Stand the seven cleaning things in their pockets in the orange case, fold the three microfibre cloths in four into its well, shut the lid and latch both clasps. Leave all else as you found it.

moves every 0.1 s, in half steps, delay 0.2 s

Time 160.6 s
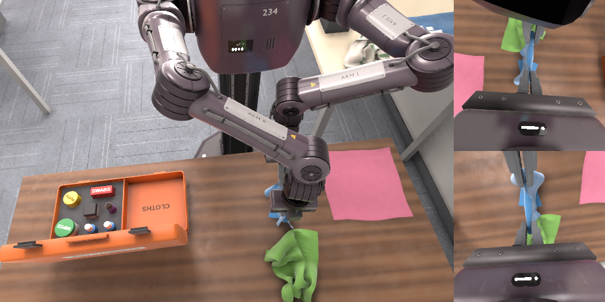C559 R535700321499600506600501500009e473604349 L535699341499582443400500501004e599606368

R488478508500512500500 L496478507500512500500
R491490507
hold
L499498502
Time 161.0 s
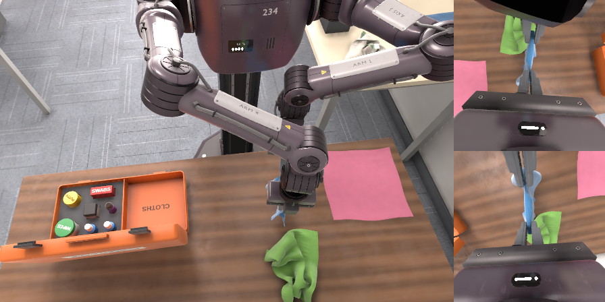C559 R532695322500600506600501491009e468602348 L534694343495582443400500509004e603603370

L499498502
hold
hold
hold
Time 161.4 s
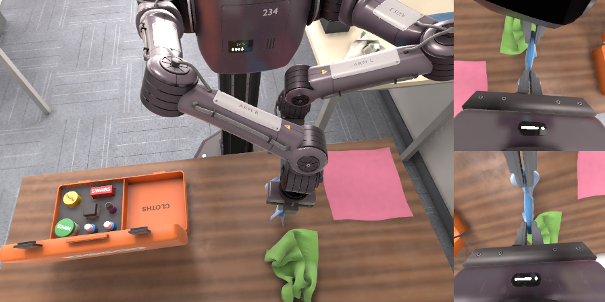C559 R532695322500600506600501491009e469602348 L534694342495582443400500509004e603603370

hold
hold
hold
hold
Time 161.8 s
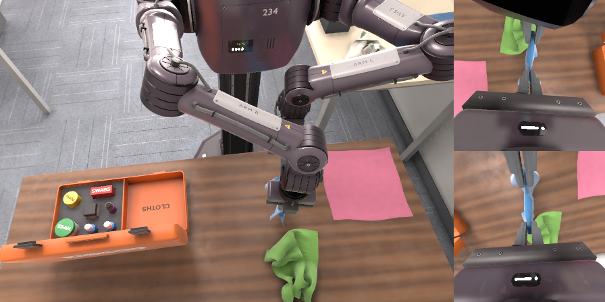C559 R532695322500600506600501491009e469602348 L534694342495582443400500509004e603603370

hold
R499498502504500499500 L499494502502502499500
R499498502508500498500 L498488501
R499498502512500499500e516498504 L498480499504500499500
R499496502516500498500 L496474501506500498500
